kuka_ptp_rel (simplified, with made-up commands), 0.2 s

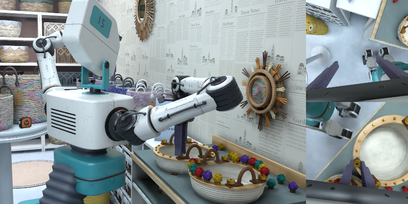R joints 141 60 -116 133 -60 88 146, 298 -230 910, 0 0 -100, 98 19 0, 24. L joints -3 143 36 87 -33 110 -152, 327 296 1156, 0 0 -100, 0 -100 0, 128. Torso joints 215. Base. Camera -646 -1027 1274, 70 70 -14, 71 -70 2

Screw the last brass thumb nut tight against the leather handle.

R: PTP_REL {A1 0.16, A2 0.06, A3 -0.12, A4 -0.04, A5 0.10, A6 0.00, A7 2.65}
R: GRIP(0.0)
L: PTP_REL {A1 -0.04, A2 0.07, A3 0.02, A4 -0.13, A5 0.02, A6 0.06, A7 -0.04}
